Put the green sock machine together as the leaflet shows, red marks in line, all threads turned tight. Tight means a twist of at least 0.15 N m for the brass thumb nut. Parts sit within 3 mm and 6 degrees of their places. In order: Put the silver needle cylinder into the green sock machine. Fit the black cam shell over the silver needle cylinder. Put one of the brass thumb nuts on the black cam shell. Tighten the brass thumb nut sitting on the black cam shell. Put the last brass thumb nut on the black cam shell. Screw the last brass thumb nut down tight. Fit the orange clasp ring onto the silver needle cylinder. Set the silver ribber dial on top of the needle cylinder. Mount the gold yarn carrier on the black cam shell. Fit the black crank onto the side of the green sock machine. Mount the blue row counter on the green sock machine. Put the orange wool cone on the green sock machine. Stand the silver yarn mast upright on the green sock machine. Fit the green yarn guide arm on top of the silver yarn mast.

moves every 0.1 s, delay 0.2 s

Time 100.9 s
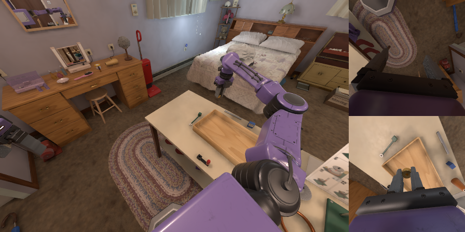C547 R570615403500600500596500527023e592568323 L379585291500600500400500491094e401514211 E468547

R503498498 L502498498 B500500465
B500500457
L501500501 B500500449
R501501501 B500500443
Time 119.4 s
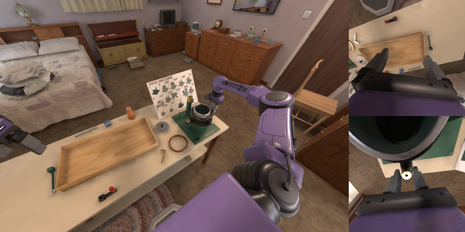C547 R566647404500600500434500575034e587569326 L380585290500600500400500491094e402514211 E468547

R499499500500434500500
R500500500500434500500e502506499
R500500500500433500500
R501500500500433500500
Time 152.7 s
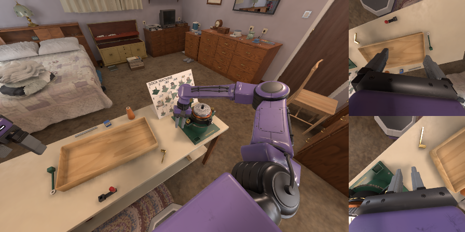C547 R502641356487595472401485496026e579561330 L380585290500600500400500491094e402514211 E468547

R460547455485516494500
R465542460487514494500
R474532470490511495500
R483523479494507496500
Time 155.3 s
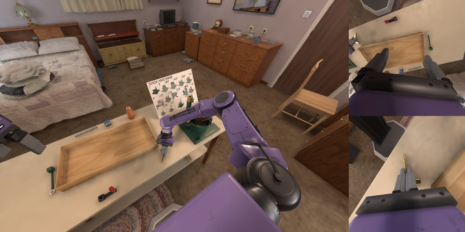C547 R481677330488586451403500523005e550577338 L380584290500600500400500491094e402514211 E468547

hold
R500492500
R500482501501500500500
R500462504503500498500
R501446509506500495500e509462498
R500435520512501489500e500451496
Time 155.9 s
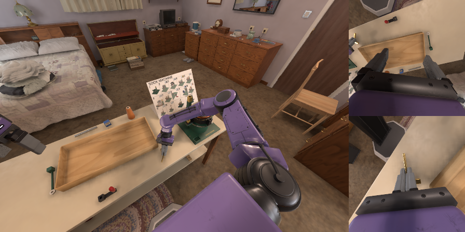C547 R481673330488587452403500523005e551576338 L380584290500600500400500491094e402514211 E468547

R499433533520501483500e486445493
R496437548529502477500e467442489
R493441559536502474500e453444484
R489444567540503475500
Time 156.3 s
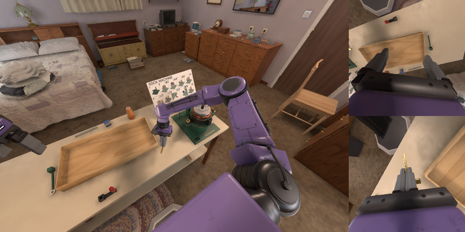C547 R481653338500594466403509525005e551561337 L380585290500600500400500491094e402514211 E468547

R485444570542503478500
R480443571543503482500e442467472
R475442569544502484500e443478471
R469442566545501488500e444489472
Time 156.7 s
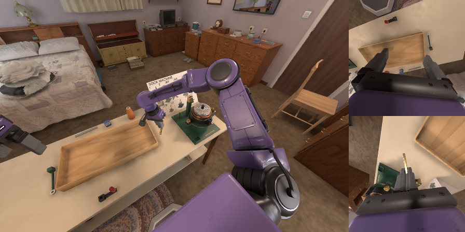C547 R476632363529594515410522537005e530541329 L380585290500600500400500491094e402514211 E468547

R464443562545500490500e445498471
R461446554543499493500e450505473
R462451545538498495500e455512477
R469462532529498498500e467512483
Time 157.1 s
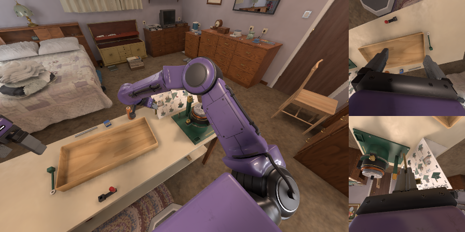C547 R467616382540575553413514547005e516539322 L380585290500600500400500491094e402514211 E468547

R478474521520498499500e478511489
R488485511512499500500
hold
hold
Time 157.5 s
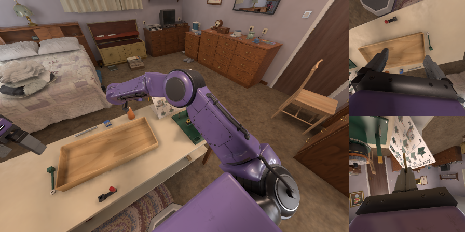C547 R457603393541553574412501548005e504542315 L380585290500600500400500491094e402514211 E468547

hold
R500500500
B500500499
B497500492
B493500479
B488500462
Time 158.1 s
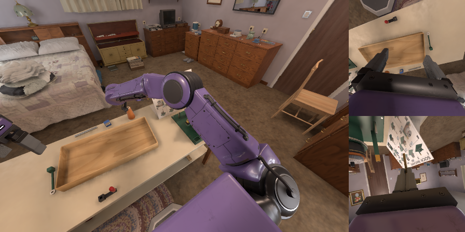C547 R456602393541550576412500547005e502543315 L380585290500600500400500491094e402514211 E468547

R504498500 L503498500 B483501448
L504498501 B479501436
R504499500 B477502428
R502499499 L502499500 B476502423
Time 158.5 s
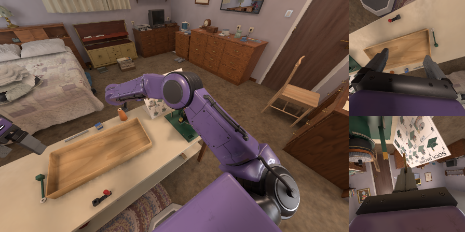C547 R457602393541550576412500548005e503543314 L380585290500600500400500491094e403514211 E468547

B475502422
B475502427
B477501432
B480501441
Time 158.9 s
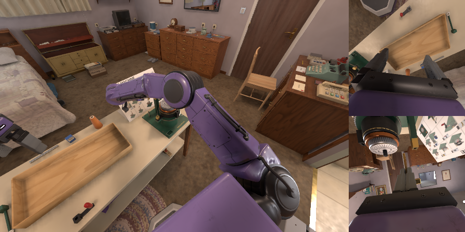C547 R457602393541550576412500547005e506543313 L380585291500600500400500491094e403514213 E468547

B485501453
R498500500 L498501499 B490501467
R497500500 B495500484
hold
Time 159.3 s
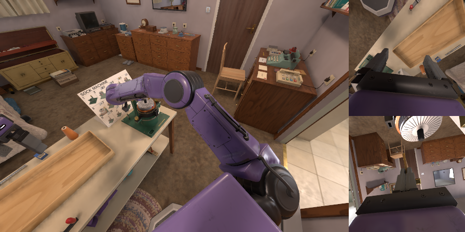C547 R457602393541550576412500547005e502543315 L380585291500600500400500491094e402514212 E468547

R496500499 L497501499
hold
hold
hold
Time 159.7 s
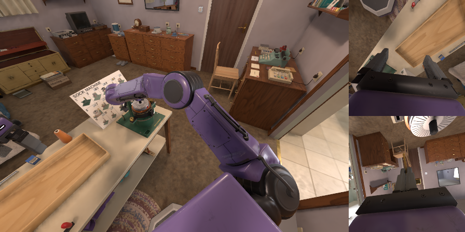C547 R456602393541550576412500547005e503543314 L380585291500600500400500491094e402514211 E468547

R501511500
R501524499
R501541499
R502549499e492524505
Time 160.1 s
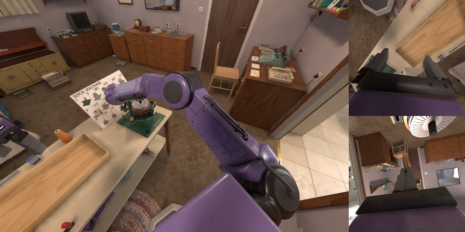C547 R456603393541550576412500547005e502544314 L379585291500600500400500491094e402514211 E468547

R502544499e493524506
R502532500
R501516500
R500507499
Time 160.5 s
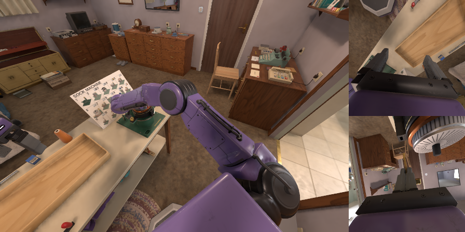C547 R457618393541550576412500548005e500551316 L380585291500600500400500491094e402514211 E468547

hold
hold
hold
hold
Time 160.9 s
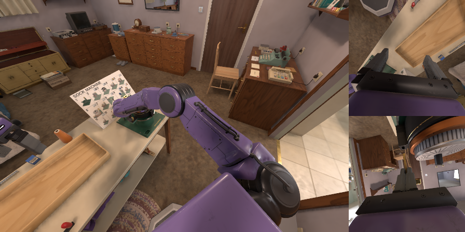C547 R457622393541550576412500547005e499553316 L380585291500600500400500491094e402514211 E468547

hold
R500503499
R500507499
R499511499
R499513500
R500511500
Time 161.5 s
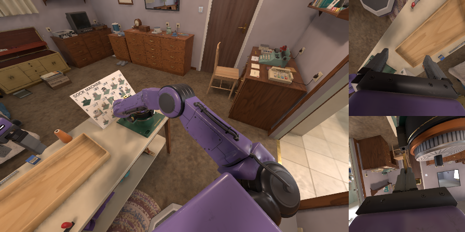C547 R457623393541550576412500547005e499554316 L380585291500600500400500491094e402514211 E468547

R500508500
hold
R500501499
hold
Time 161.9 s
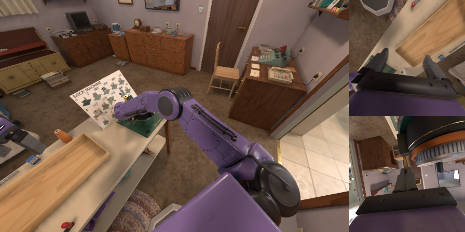C547 R457627393541550576412500547005e497557316 L380585291500600500400500491094e402514211 E468547

hold
R500503500
R500507500
R501513500
R501515500
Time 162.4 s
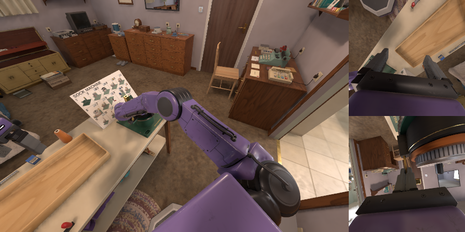C547 R457628393541550576412500547005e497557316 L380585291500600500400500491094e402514211 E468547

R500514500
R500509500500500499500
R500505499
hold
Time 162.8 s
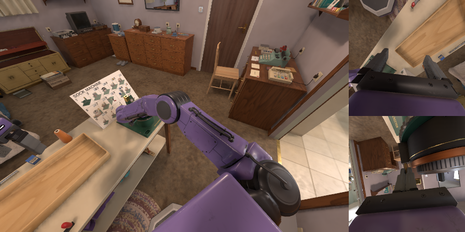C547 R457633393541550576412500548005e497560316 L380585291500600500400500491094e402514211 E468547

hold
R500501499500500500510
R501501499499500500509
R500500500
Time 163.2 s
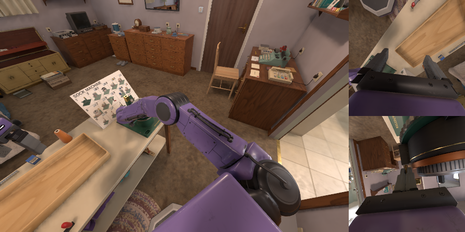C547 R457633393541549577412500547005e496561316 L380585291500600500400500491094e402514211 E468547

hold
hold
hold
E502500
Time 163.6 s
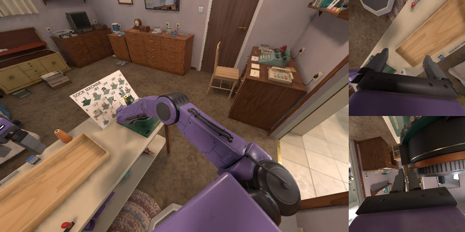C547 R456633393541550576412501547014e496561316 L380585291500600500400500491094e402514211 E468547

E517502
E546505
E582508
E614512
E633514
E636514
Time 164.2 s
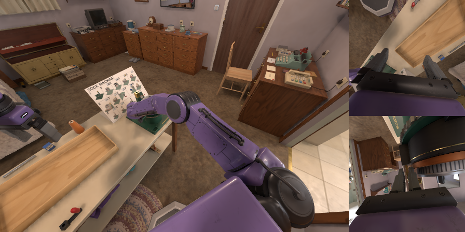C547 R480633397551550570419501559014e508561316 L389585306500600500400500505094e401514225 E476548

E622512
E592509
E555506
hold
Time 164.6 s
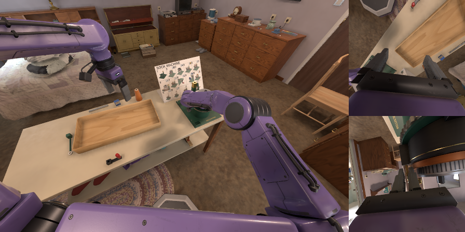C551 R568632383580550533461501592014e551560299 L444583352500600500417500556094e412513276 E507551

hold
hold
hold
hold
